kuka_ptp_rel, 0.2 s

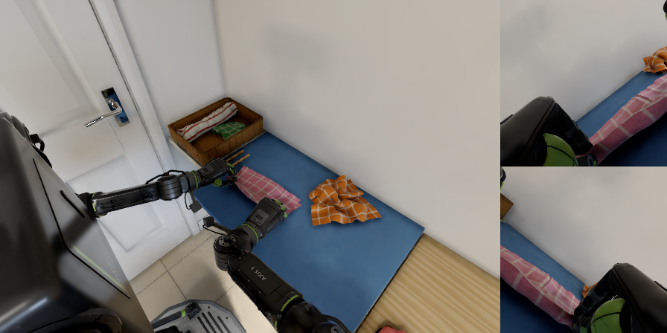R joints 46 19 -101 98 -34 -77 103, 471 21 36, 61 10 -79, 78 13 61, 0, tips 12 38 125, 17 52 126, 4 51 126, -13 47 122, -27 49 109. L joints -12 27 -18 110 -30 -23 54, 468 206 36, 61 -7 -79, -79 8 -61, 0, tips 15 -33 123, 17 -47 124, 3 -46 125, -12 -47 122, -28 -49 109. Torso joints 476. Base. Camera 162 -265 669, 44 54 -72, 75 -66 -4

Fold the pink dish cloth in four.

R: PTP_REL {A1 -0.59, A2 -0.07, A3 -0.41, A4 -0.09, A5 -0.68, A6 -0.37, A7 0.39}
L: PTP_REL {A1 -0.97, A2 -0.45, A3 0.50, A4 0.07, A5 -0.75, A6 0.68, A7 0.13}
